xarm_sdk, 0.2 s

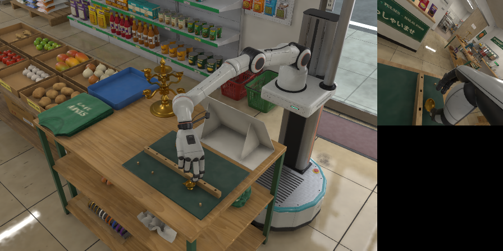R 877 19 927, 11 -3 -99, 47 88 2, 55, tips 21 29 177, 33 105 178, 9 104 178, -14 57 94, -30 56 84. Base. Camera 1700 793 2041, -57 -55 -61, -69 73 -1
arm.set_servo_cartesian([876.6, 18.7, 927.1, 178.7, 6.3, 152.0])
arm.set_gripper_position(340)
arm.move_thumb(21.2, 28.5, 176.9)
arm.move_index(33.4, 104.5, 178.4)
arm.move_middle(9.1, 104.2, 177.9)
arm.move_ring(-13.9, 57.1, 93.6)
arm.move_little(-30.2, 55.9, 84.4)
base.move(0.0, 0.0, 0.0)

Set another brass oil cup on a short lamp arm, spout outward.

arm.set_servo_cartesian([879.6, 17.5, 918.0, 178.1, 6.7, 151.7])
arm.set_gripper_position(341)
arm.move_thumb(21.5, 29.0, 176.9)
arm.move_ring(-13.8, 56.9, 93.1)
arm.move_little(-30.5, 55.9, 84.7)
base.move(-0.2, 0.1, 0.0)
